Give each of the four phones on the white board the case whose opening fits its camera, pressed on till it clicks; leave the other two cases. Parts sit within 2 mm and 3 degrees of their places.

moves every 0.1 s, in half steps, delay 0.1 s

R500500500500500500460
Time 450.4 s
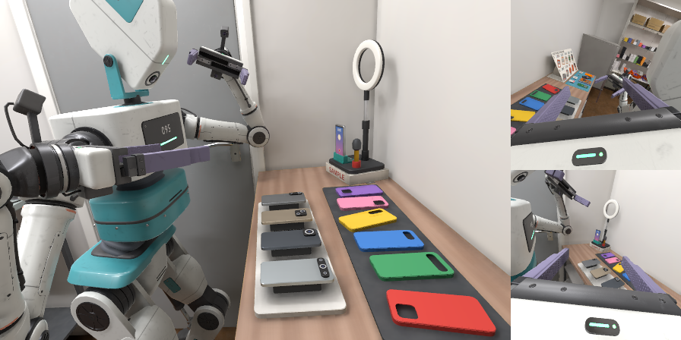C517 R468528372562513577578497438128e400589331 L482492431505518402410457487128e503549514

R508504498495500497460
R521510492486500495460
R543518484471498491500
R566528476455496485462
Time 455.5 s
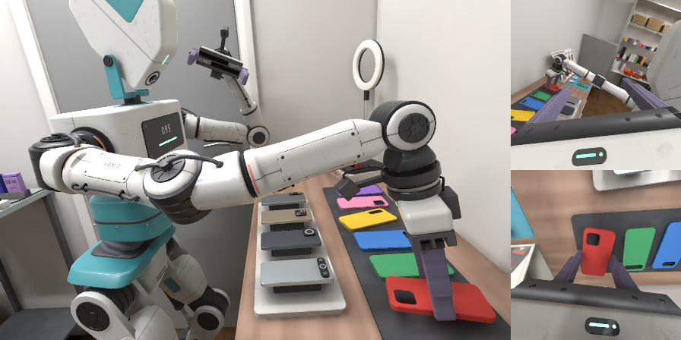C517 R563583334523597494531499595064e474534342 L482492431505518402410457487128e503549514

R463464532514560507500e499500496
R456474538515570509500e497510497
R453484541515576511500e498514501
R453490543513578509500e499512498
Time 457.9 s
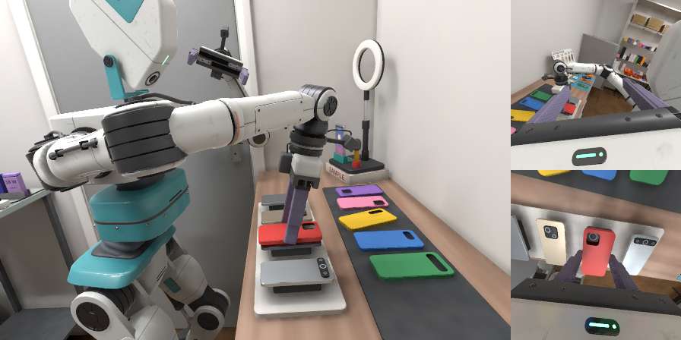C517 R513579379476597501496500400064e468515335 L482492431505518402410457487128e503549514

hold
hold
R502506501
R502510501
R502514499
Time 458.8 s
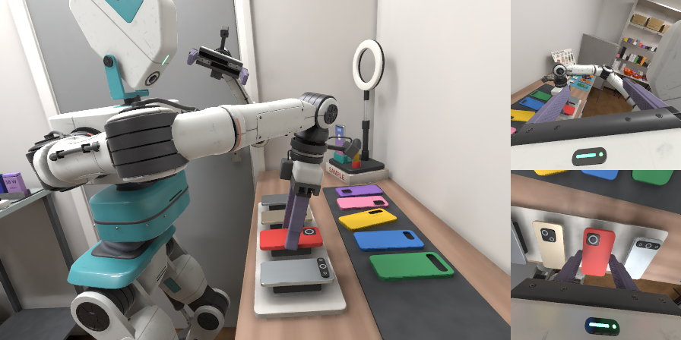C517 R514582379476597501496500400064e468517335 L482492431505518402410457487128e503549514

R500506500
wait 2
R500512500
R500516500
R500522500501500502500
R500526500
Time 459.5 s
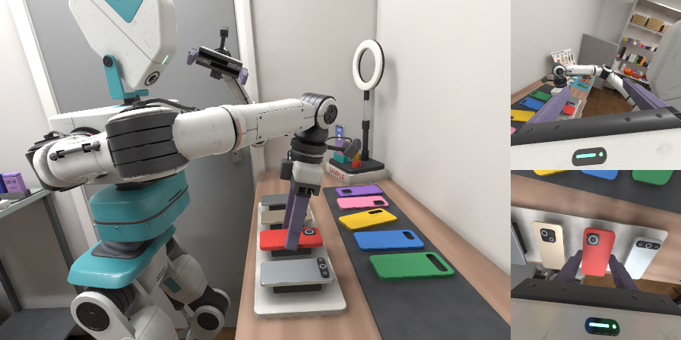C517 R514582379476597501496500400064e469517336 L482492431505518402410457487128e503549514

hold
hold
R500532500501500502500
R500536500
R500536500501500502500
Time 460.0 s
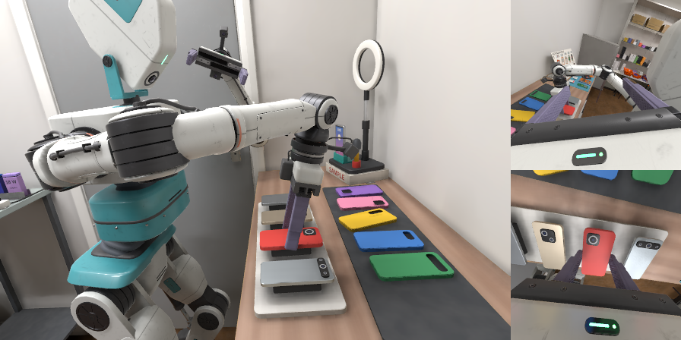C517 R514582379475597501496500400064e469517336 L482492431505518402410458487128e503549514

hold
hold
R500526500
R500516500500500500500
R500506500
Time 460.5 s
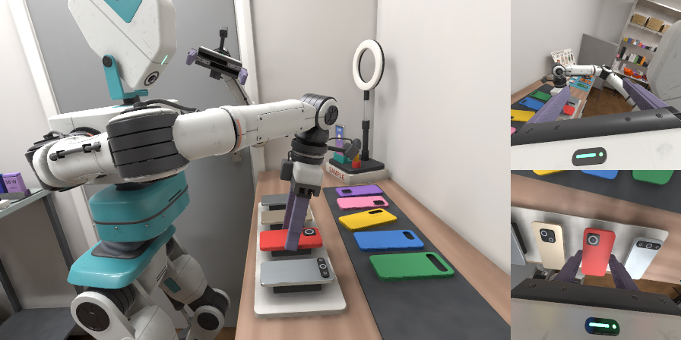C517 R514582379475597501496500400064e469517336 L482492431505518402410458487128e503549514

R500498500
R500496500
hold
hold
R500496500500500500515
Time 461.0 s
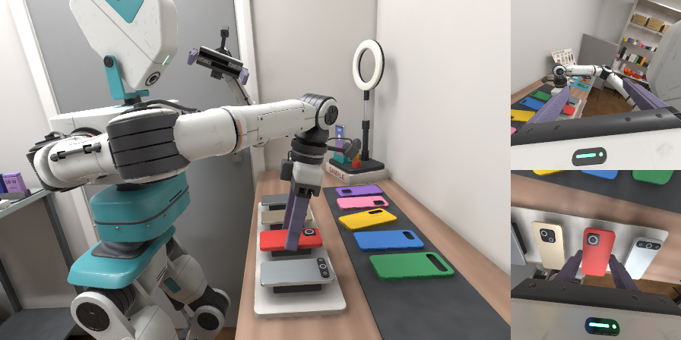C517 R514582379475597501496500400064e468517335 L483492431505518402410457487128e503549514

hold
hold
R500498500
hold
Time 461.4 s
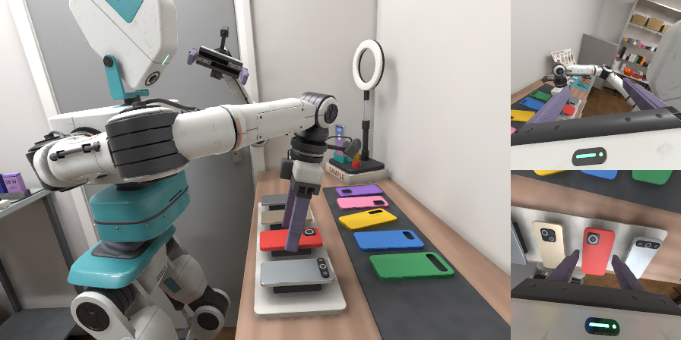C517 R514582379475597501496500400079e468517335 L482492431505518402410457487128e503549514

hold
R502490501
R505478503501500498500
R517472508502498491500
R528476513504496484500
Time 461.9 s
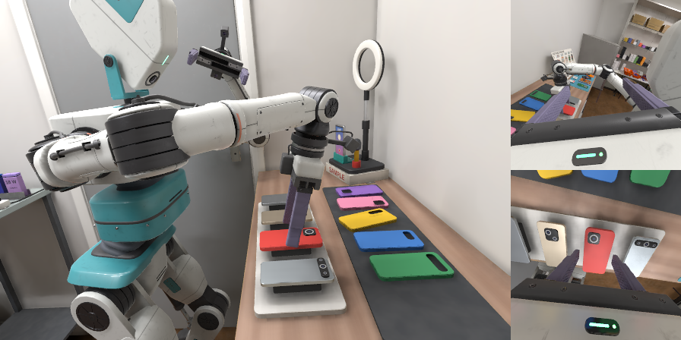C517 R515578380478598502496501400079e468515336 L482492431505518402410457487128e503549514

R545482523506494476500
R557488528506492469500
R562492531506492467500
R564496531505492465500
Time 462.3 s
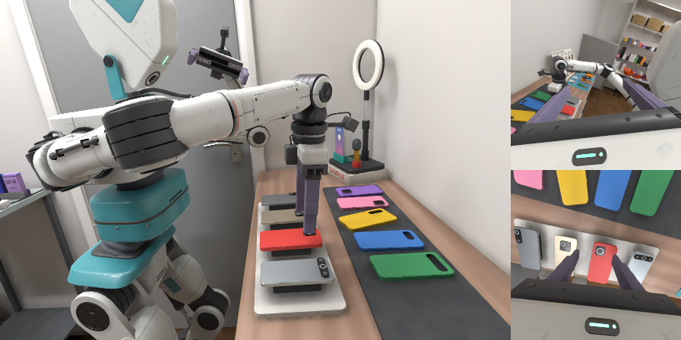C517 R525575385496600505501505400079e468513336 L482492431505518402410457487128e503549514

R564498531505492465500
R561498529505492465500
R562498531505492465500
R564498531504492466500
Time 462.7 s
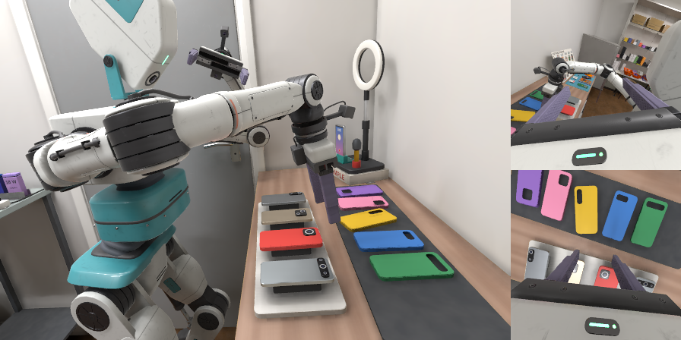C517 R539574391521597509509507401079e468514336 L482492431505518402410457487128e503549514

R564500531503492464500
R561500529503492464500
R561500527501494465500
R560502530502494467500
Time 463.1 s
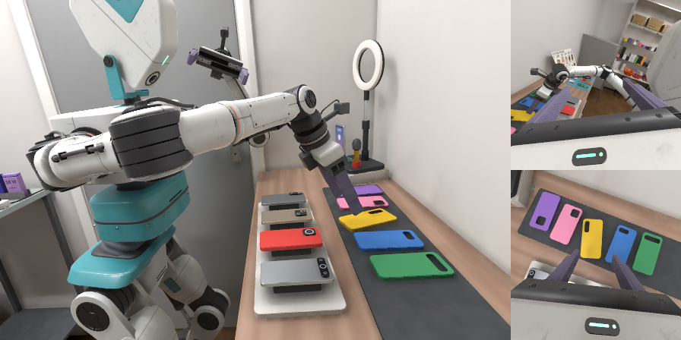C517 R553574398545588513517506402079e469516336 L482492431505518402410457487128e503549514

R558506530502494467500e508512508
R552512526500494469500
R539522521500496477500
R526530514500498485500
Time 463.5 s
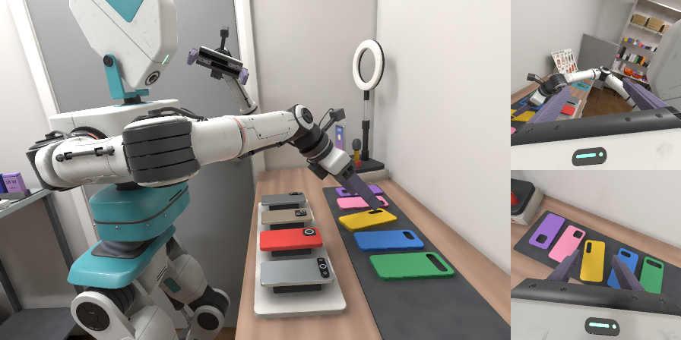C517 R565576404564576515522501403079e471520338 L482492431505518402410457487128e503549514

R514530507500498492500
R504524501
R499514498
hold
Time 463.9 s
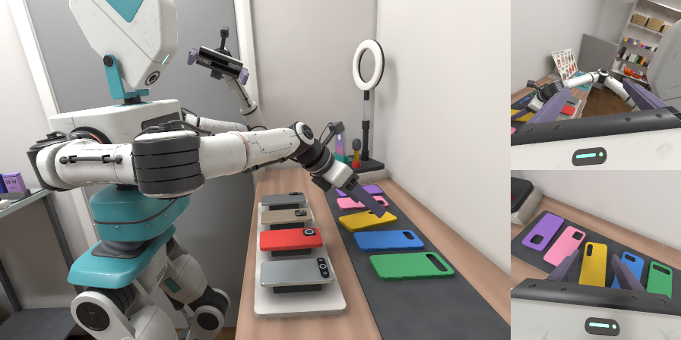C517 R568582405567572516523500403079e472524339 L482492431505518402410457487128e503549514

R500500500
hold
R500502500
R500512500
R501522502501500498500
R501528502
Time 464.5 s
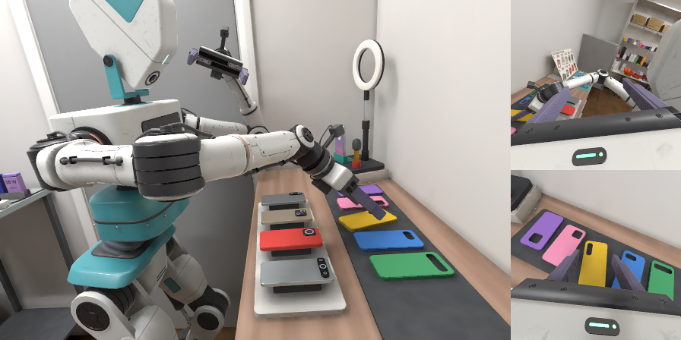C517 R568584405567572516523500403079e472525339 L482492431505518402410457487128e503549514

R499528498
R500518500
R500512500
hold
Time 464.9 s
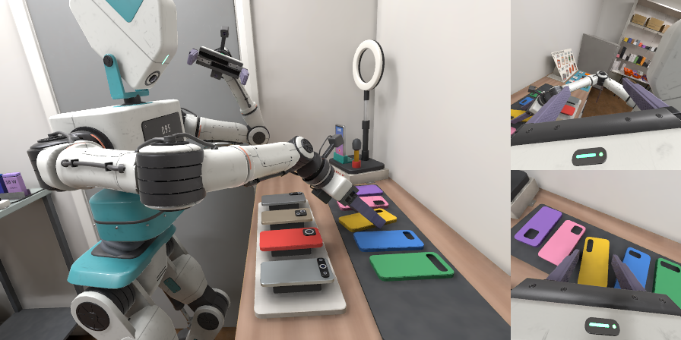C517 R568589406568571516523500403079e472528339 L482492431505518402410457487128e503549514

hold
R500500500500500500474
hold
hold
hold
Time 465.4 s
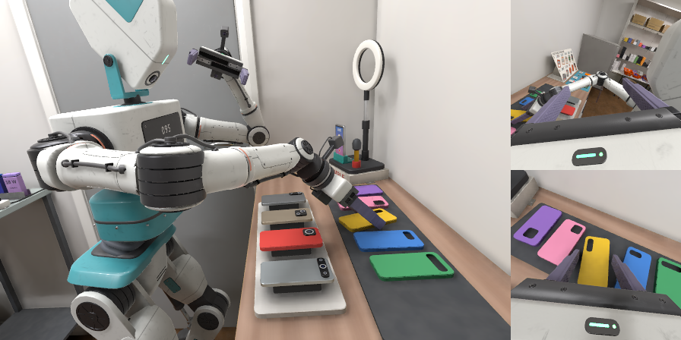C517 R568589405568571516523500403075e472529339 L482492431505518402410457487128e503549514

hold
hold
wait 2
R500484500
R498468501
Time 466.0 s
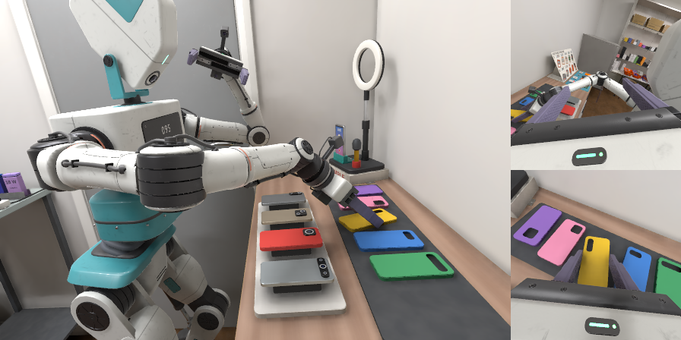C517 R568589405568572516523500403064e472529339 L482492431505518402410457487128e503549514

R489448505500502500500e498466499
R476438512499504502500
R453442525499508502500
R430458539500512500500
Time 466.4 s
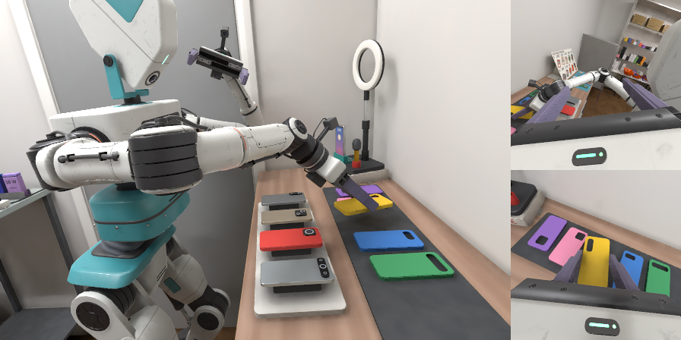C517 R564577407568572515521500402064e472522339 L482492431505518402410457487128e503549514

R415474545500514500500
R409486547500514500500e507474519
R407494549500516500500
R405498550500516500500
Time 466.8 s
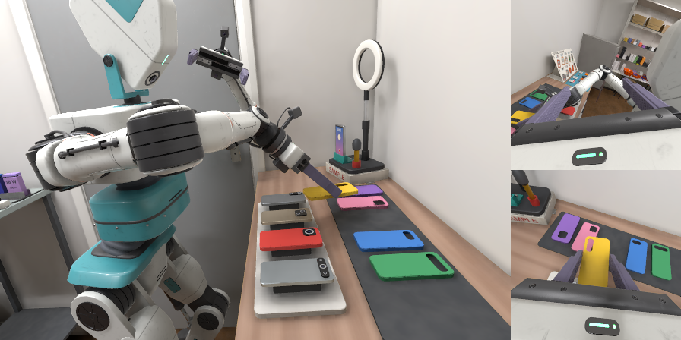C517 R545572417570571508511500401064e472517341 L482492431505518402410457487128e503549514

R405502550500514500500
R411506548500514500500e524488562
R424512541500514500500
R440518532499510502500
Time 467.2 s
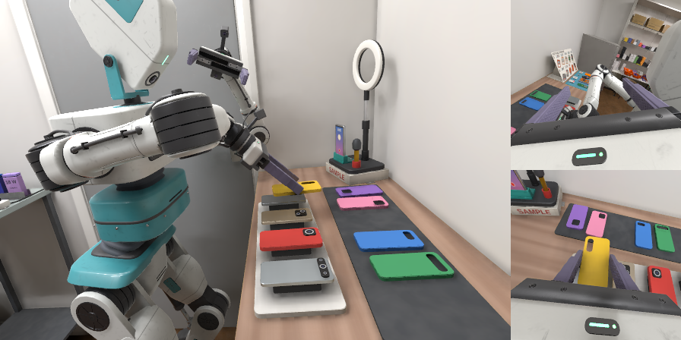C517 R525572428571571500500500400064e477514352 L482492431505518402410457487128e503549514

R464524520501506502500
R486524508
R496514501
hold
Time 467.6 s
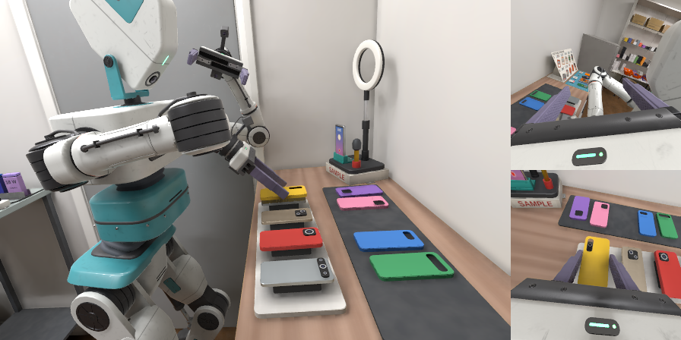C517 R518577431570571497495500400064e480516360 L482492431505518402410457487128e503549514

hold
hold
R500506500
R500512500
R501516502
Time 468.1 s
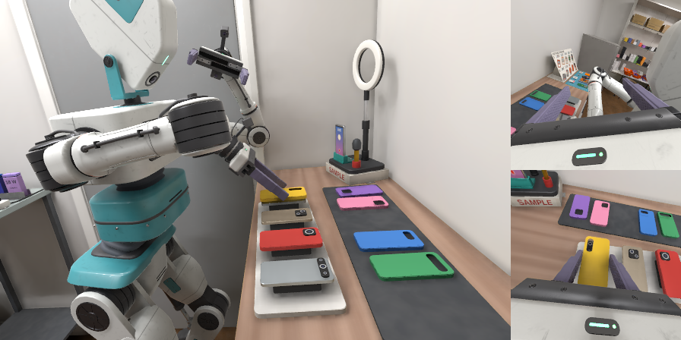C517 R518578431570571497496500400064e480516360 L482492431505518402410457487128e503549514

R501516502
R500512500
R500510500
hold
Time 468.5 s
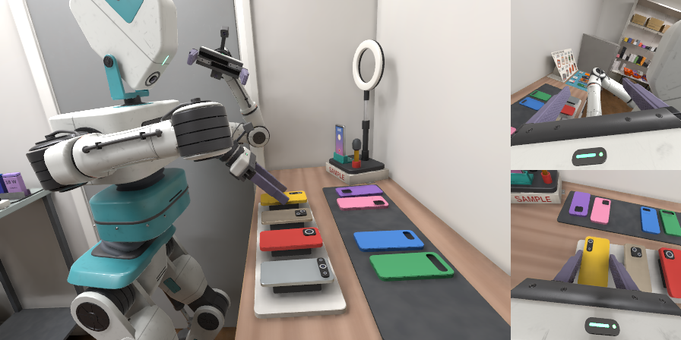C517 R518581432570571497496500400064e481518360 L482492431505518402410457487128e503549514

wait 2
R500512500499500502500
R500520500499500504500
R500528500
R500534500500500506500
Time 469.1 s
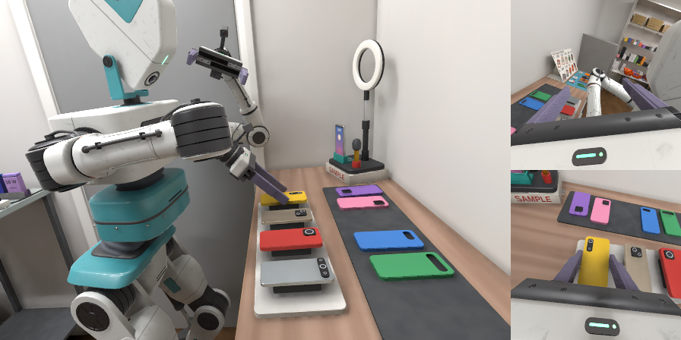C517 R518581432570571497496500400064e481518360 L482492431505518402410458487128e503549514

R500536500
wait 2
R500538500
R500540500
hold
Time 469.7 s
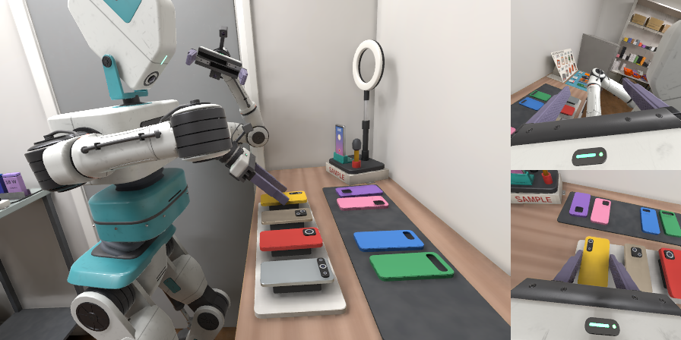C517 R518581432571570497496500400064e481519360 L482492431505518402410458487128e503549514

R500542500
R500540500
hold
R500538500
R500528500
R500518500500500506500
R500508500499500504500
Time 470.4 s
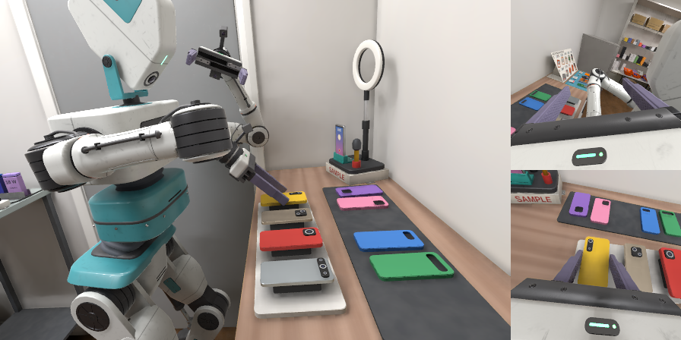C517 R518581431571570497496500400064e481519361 L482492431505518402410458487128e503549514

R500500500e499488502
R500498500
R500496500501500502500
hold
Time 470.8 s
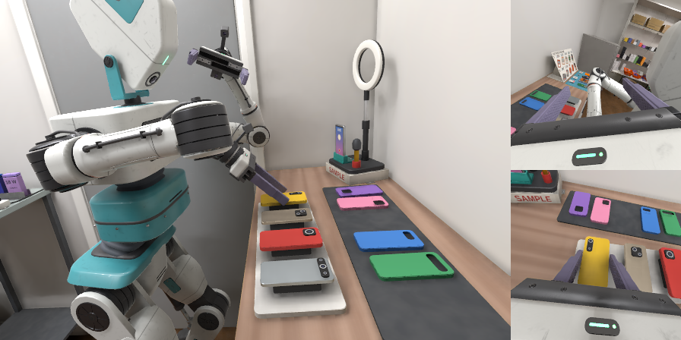C517 R518581431570571497496500400064e481518361 L482492431505518402410457487128e503549514

hold
R500496500500500500511
hold
hold
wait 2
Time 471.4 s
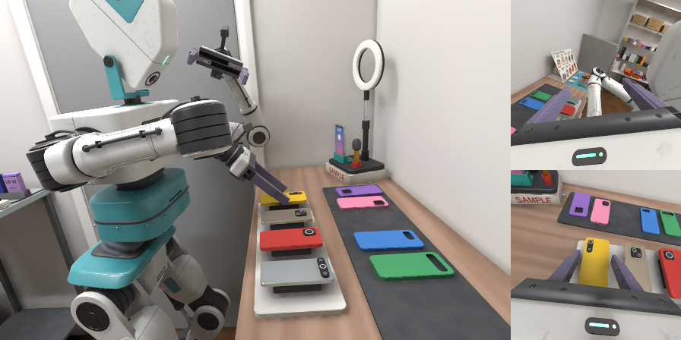C517 R518580432571571497496500400075e481517361 L482492431505518402410457487128e503549514

hold
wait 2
R500488500
R503474495
R513464480
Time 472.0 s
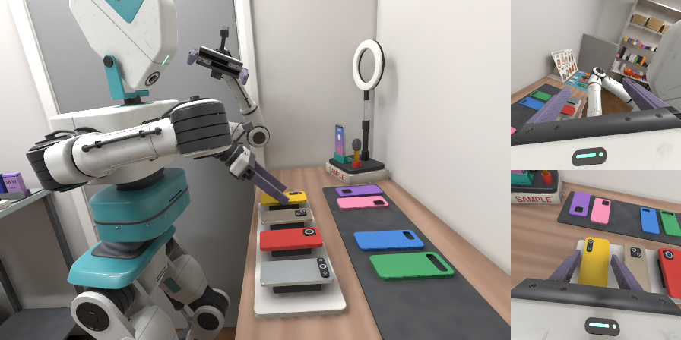C517 R518580431570571497496500400075e480517360 L482492431505518402410457487128e503549514

R526460464
R541468442
R553478424
R559488416
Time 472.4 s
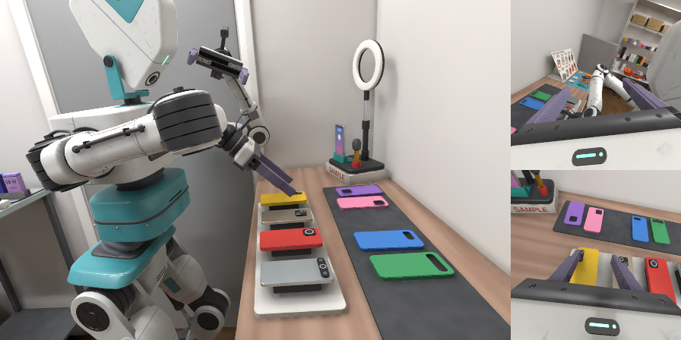C517 R524572424570571497496500400075e477513351 L482492431505518402410457487128e503549514

R561492416
R559496416e462506442
R559498416500502500500e464504449
R558498414e466508455
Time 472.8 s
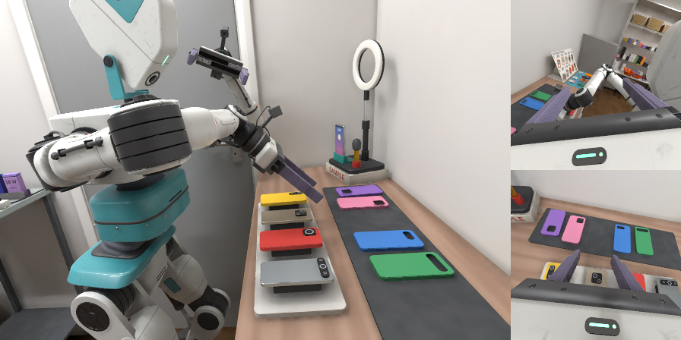C517 R537570405570571497496500400075e468515335 L482492431505518402410457487128e503549514

R558502414e467508461
R560502414e471512466
R561502416500500500500
R559506416
